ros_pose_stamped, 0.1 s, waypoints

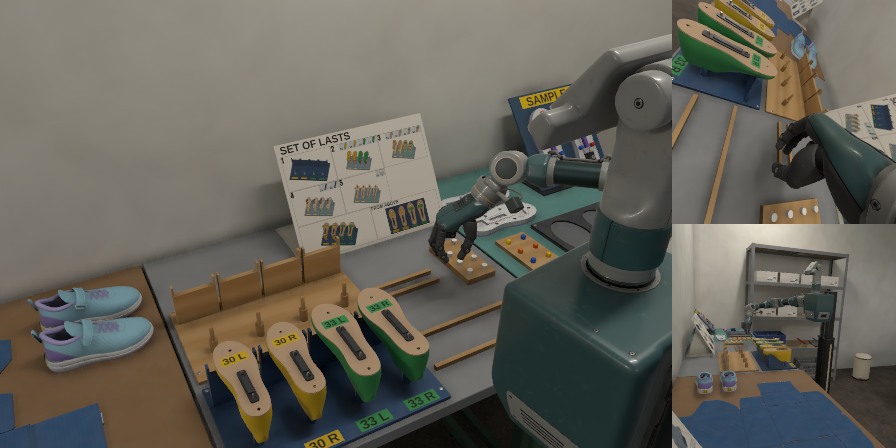R 533 -248 119, 0 0 -100, 51 86 0, 19, tips 15 30 124, 23 64 125, 6 64 125, -10 40 66, -21 39 59. Base. Camera -223 546 880, 71 -46 -53, -56 -83 -3
pose: {position: {x: 0.5331, y: -0.2476, z: 0.1190}, orientation: {x: 0.267, y: 0.964, z: -0.001, w: 0.001}}
gripper: {position: 0.0188}
thumb: {thumb_x: 0.0150, thumb_y: 0.0299, thumb_z: 0.1244}
index: {index_x: 0.0235, index_y: 0.0636, index_z: 0.1253}
middle: {middle_x: 0.0060, middle_y: 0.0638, middle_z: 0.1255}
ring: {ring_x: -0.0097, ring_y: 0.0404, ring_z: 0.0664}
little: {little_x: -0.0212, little_y: 0.0392, little_z: 0.0594}
base: {forward: 0.0000, left: 0.0000, turn_left: 0.000}

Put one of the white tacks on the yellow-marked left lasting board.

pose: {position: {x: 0.5570, y: -0.3710, z: 0.0700}, orientation: {x: 0.329, y: 0.944, z: -0.003, w: -0.001}}
gripper: {position: 0.0193}
thumb: {thumb_x: 0.0148, thumb_y: 0.0296, thumb_z: 0.1243}
index: {index_x: 0.0235, index_y: 0.0639, index_z: 0.1253}
middle: {middle_x: 0.0065, middle_y: 0.0639, middle_z: 0.1253}
ring: {ring_x: -0.0098, ring_y: 0.0397, ring_z: 0.0655}
little: {little_x: -0.0210, little_y: 0.0393, little_z: 0.0584}
base: {forward: -0.0002, left: -0.0005, turn_left: -0.001}
